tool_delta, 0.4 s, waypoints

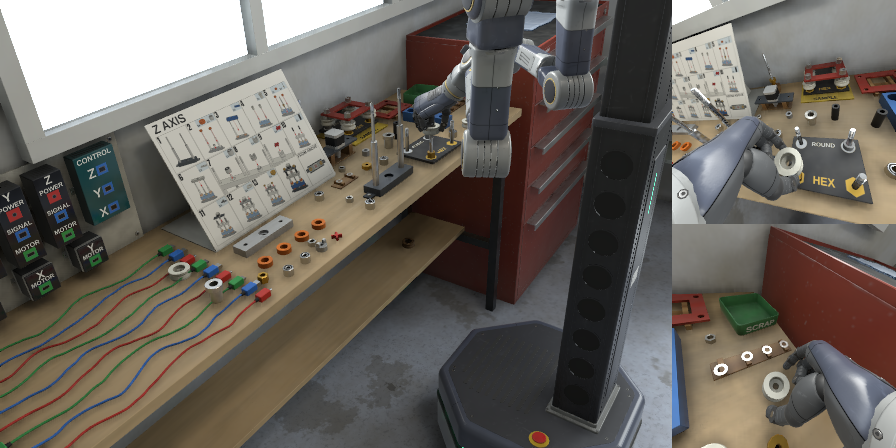R 379 672 1782, -34 94 -1, -3 0 100, 40, tips 15 8 124, 15 84 125, 7 43 75, -10 40 66, -21 39 59. L 192 597 1444, 5 94 34, 98 1 -18, 23, tips 15 -18 124, 15 -68 126, 6 -44 66, -10 -41 59, -21 -41 53. Base. Camera 698, -4 51 86, 100 8 0

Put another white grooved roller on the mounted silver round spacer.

R500500511500500500490t500505500i500492500m500500500r500500500l500500500 L495500513500500500485t500493499i500508499m500500500r500499500l500500500 B500500500
